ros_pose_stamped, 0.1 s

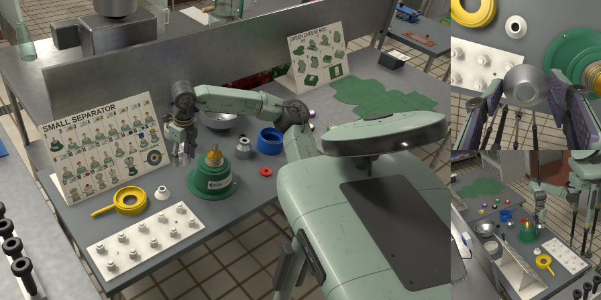R 595 329 219, 0 1 -100, 61 -79 0, 56. Base. Camera -403 522 1130, 72 -25 -65, -26 -96 8
pose: {position: {x: 0.5951, y: 0.3289, z: 0.2191}, orientation: {x: -0.946, y: -0.325, z: -0.002, w: 0.002}}
gripper: {position: 0.0558}
base: {forward: 0.0000, left: 0.0000, turn_left: 0.000}

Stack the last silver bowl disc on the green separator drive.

pose: {position: {x: 0.6222, y: 0.2780, z: 0.2271}, orientation: {x: -0.946, y: -0.325, z: -0.001, w: -0.001}}
gripper: {position: 0.0539}
base: {forward: -0.0001, left: 0.0000, turn_left: 0.000}
